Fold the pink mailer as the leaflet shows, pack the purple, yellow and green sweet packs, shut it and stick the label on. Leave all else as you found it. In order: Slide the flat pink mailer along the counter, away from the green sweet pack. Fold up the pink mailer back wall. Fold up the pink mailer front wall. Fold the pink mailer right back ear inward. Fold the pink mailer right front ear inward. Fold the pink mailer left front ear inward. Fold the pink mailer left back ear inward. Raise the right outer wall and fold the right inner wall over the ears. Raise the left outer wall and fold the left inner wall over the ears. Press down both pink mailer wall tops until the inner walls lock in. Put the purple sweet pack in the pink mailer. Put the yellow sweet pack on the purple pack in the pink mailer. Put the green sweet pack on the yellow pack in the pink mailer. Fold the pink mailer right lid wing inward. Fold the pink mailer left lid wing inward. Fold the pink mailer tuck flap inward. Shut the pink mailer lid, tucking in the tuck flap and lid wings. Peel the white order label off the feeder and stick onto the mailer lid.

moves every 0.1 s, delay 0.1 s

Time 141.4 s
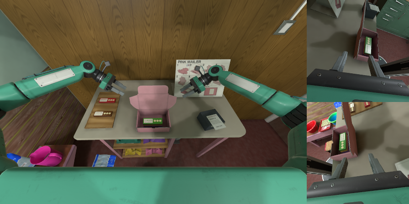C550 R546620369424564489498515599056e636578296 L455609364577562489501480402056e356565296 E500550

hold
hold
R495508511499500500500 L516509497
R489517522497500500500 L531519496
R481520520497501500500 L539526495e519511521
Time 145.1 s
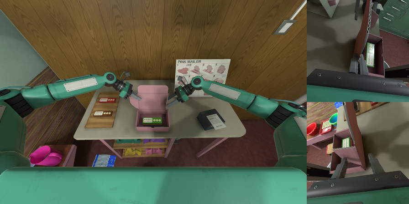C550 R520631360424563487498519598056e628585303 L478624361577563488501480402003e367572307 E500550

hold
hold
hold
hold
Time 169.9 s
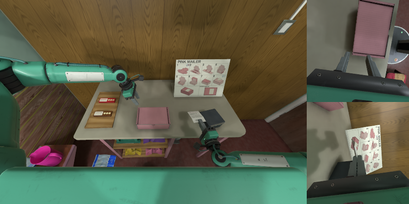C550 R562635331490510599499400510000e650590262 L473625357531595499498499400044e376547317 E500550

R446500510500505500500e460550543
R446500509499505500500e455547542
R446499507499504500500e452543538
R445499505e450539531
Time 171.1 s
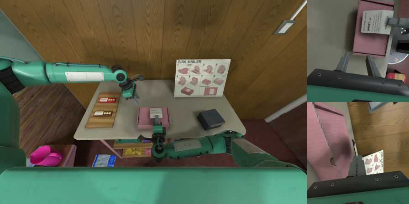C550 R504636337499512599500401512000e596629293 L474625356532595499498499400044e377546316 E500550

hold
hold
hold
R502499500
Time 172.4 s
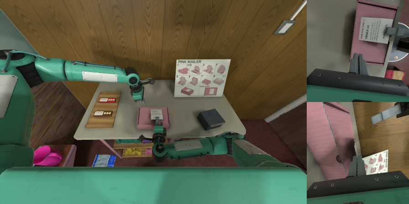C550 R505641337499520598500402520000e597630291 L485630355519598499499499400000e393545326 E500550

L541519492501499513500
L528523494500499509500
L514527497
L503522499500500501500e511514503
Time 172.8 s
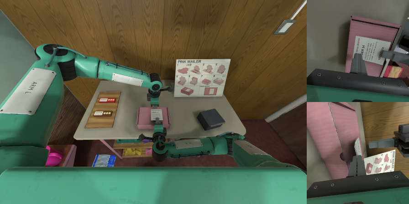C550 R505643337499528596500404528000e597630291 L501639352501600499501499400000e417546334 E500550

L499515499e505506501
L499509499e504506501
L500507498e500506500
Re500497502 L500505499
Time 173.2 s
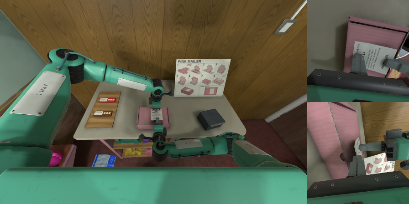C550 R505642337499528596500404528000e597630291 L502646352500600499501499400000e421550335 E500550

hold
hold
hold
R500497500502500500516
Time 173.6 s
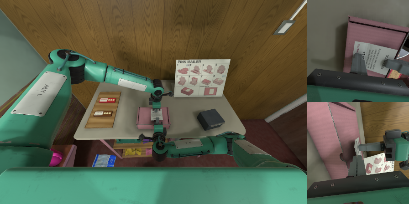C550 R505643337499527596500404527000e597630292 L502646353500600499501499400000e421550335 E500550

R500495500504500500500
R500496500
R500498497
R500497485502500500500
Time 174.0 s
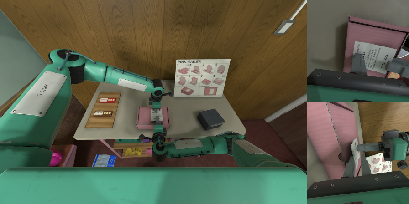C550 R505642337499524597499403524016e597630292 L502646353500600499501499400000e421550335 E500550

R500497471
R500499463497500500500
R499505465493500500500e496518475
R498519478493500500500e499517474
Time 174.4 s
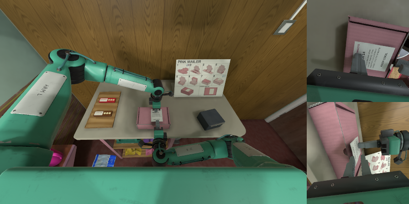C550 R505641328499524597500403524016e596633288 L502646353500600499501499400000e421550335 E500550

R499532493496500500500e502510482
R500528508e503501495
R500516514e502497503
R500507511
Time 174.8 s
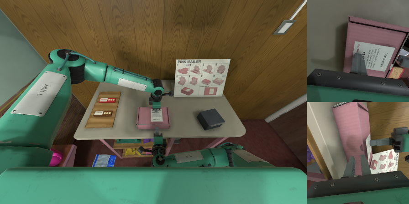C550 R504651324499530595499405530016e596637281 L502646353500600500501500400000e421550335 E500550

R500502504
hold
hold
hold
hold
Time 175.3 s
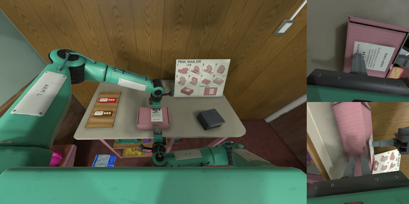C550 R504653327499531595499405531016e597637282 L502646353500600499501499400000e421550335 E500550

R499499500
hold
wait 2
L500504489
L501503479
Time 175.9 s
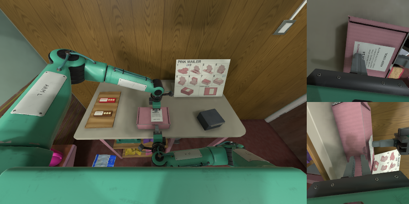C550 R504653327499531595499405531016e596637282 L502646353500600499501499400000e421550335 E500550

L501503471
L501503469
L500503470
L500503470
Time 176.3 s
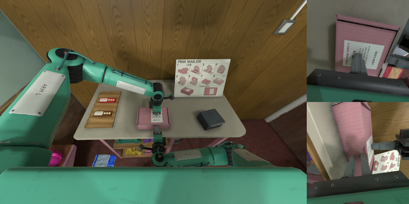C550 R504653326499531595499405531016e596637281 L503646345500600500501500400000e421549335 E500550

L500503471
L501503473e500500500
Re500499501 L500502482e501500500
L500502490
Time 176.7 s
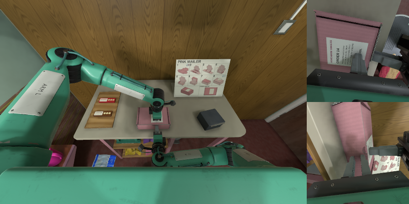C550 R504652326499531595500405531016e596637281 L503646335500600501501501400000e421548335 E500550

hold
hold
R500499493 L500491498
R500498488 L500480498
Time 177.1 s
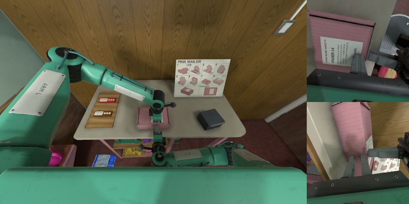C550 R504653326499530595500405530016e596637281 L503647333500600500501500400000e421548335 E500550

R500498489 L500472499500500499500
L500472499
L499482500
hold
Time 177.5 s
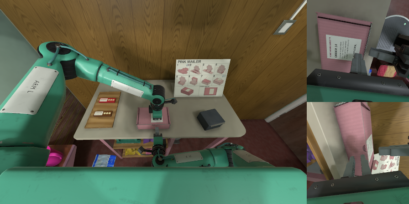C550 R504652323499531595499405531016e596638280 L503637332501600500501500400000e418542334 E500550

hold
hold
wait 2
L500500500
R499500498
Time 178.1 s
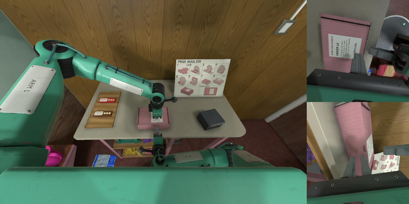C550 R504652323499531595499405531016e596638280 L503636332500600499501499400000e418542334 E500550

hold
hold
hold
R502493487500500500534 L481494501501500499540e480493495
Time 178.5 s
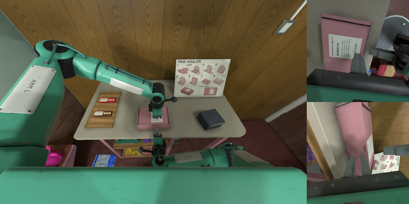C550 R504652323499531595499405531016e596638280 L503636333500600499501499400000e418542334 E500550

R507486476500499500500 L461489503502500497540e456488488
R518482477500496500500 L450486503502500496540e445490483
R531480486500493500500 L450486503502500496528e443491479
R540480493500491500500 L452487504502500496500e444493475
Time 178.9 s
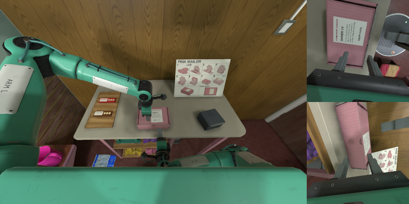C550 R509647316495531595498405531050e601637278 L488632334505600502501502400059e404539330 E500550

R545481496500491500500 L452487504502499496500e445495471
R544481496501491500500 L453487504502499497500e447497469
R540482496501491500500 L452486504502500497500e450498466
R525488497 L451487503502500497500e451500462
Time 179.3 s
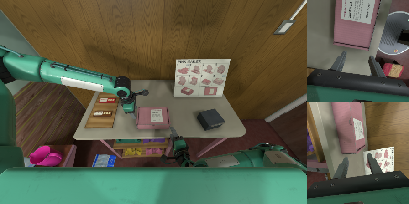C550 R527639314482531593494405530050e625621274 L468627336511599505502505400059e381536318 E500550

R509495498500498500500 L450487503502500496500e454500458
L450487504502500496500e457504456
L454487504502500497500e461504457
L471492501501500498500
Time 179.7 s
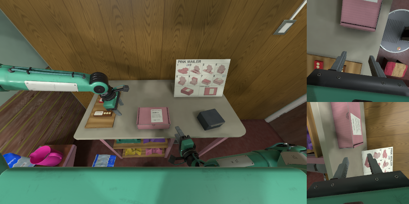C550 R531637314479531593493405530050e634612272 L448622338517598508503507400059e361536300 E500550

L490496500
hold
L502500500
hold
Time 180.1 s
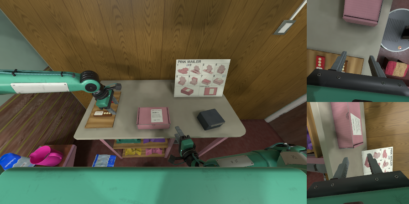C550 R531637314479531593493405530050e634612272 L443620339518598508502508400059e355538293 E500550

hold
hold
hold
hold
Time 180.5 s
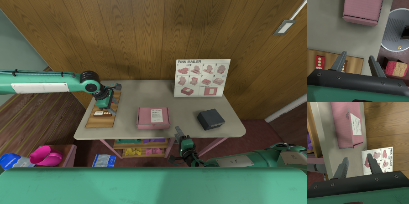C550 R531637314479531593493405530050e634612272 L443620339518598508502508400059e355538293 E500550

hold
hold
hold
hold
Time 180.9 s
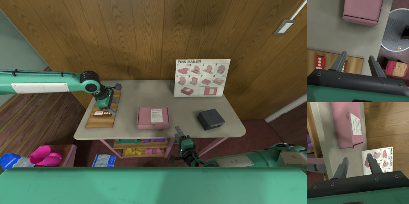C550 R531637314479531593493405530050e634612272 L443620339518598508502508400059e355538293 E500550

hold
hold
hold
hold
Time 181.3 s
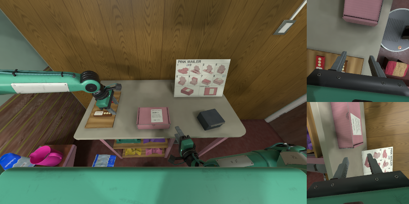C550 R531637314479531593493405530050e634612272 L443620339518598508502508400059e355538293 E500550

done
